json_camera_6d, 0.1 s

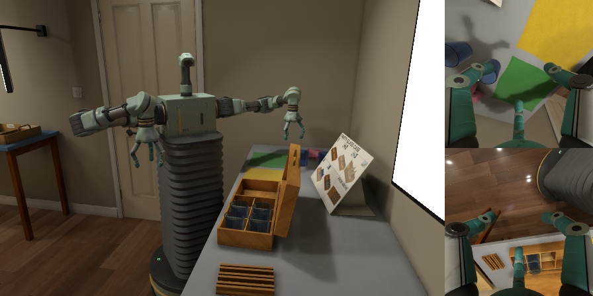R -294 57 1227, 1 96 29, 82 -18 55, 86, tips 0 -51 146, 44 25 146, -44 26 146. L 403 -70 1771, 1 96 29, -71 21 -67, 94, tips 0 55 147, 47 -28 146, -47 -27 146. Base. Camera 670, -1 -96 -29
{"right": {"position": [-0.294, 0.057, 1.227], "rotation": [-0.579, -0.228, 0.783, 0.815, -0.179, 0.551], "gripper": 0.086, "thumb": [0.000, -0.051, 0.146], "index": [0.044, 0.025, 0.146], "middle": [-0.044, 0.026, 0.146]}, "left": {"position": [0.403, -0.070, 1.771], "rotation": [0.701, 0.202, -0.684, -0.713, 0.210, -0.669], "gripper": 0.094, "thumb": [0.000, 0.055, 0.147], "index": [0.047, -0.028, 0.146], "middle": [-0.047, -0.027, 0.146]}, "base": [0.000, 0.000, 0.000]}

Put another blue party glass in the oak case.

{"right": {"position": [-0.294, 0.057, 1.227], "rotation": [-0.579, -0.227, 0.783, 0.815, -0.180, 0.551], "gripper": 0.086, "thumb": [0.000, -0.051, 0.146], "index": [0.045, 0.025, 0.147], "middle": [-0.045, 0.026, 0.146]}, "left": {"position": [0.436, -0.060, 1.817], "rotation": [0.755, 0.186, -0.629, -0.656, 0.225, -0.720], "gripper": 0.094, "thumb": [0.000, 0.055, 0.147], "index": [0.047, -0.028, 0.146], "middle": [-0.047, -0.028, 0.146]}, "base": [0.000, 0.000, 0.000]}
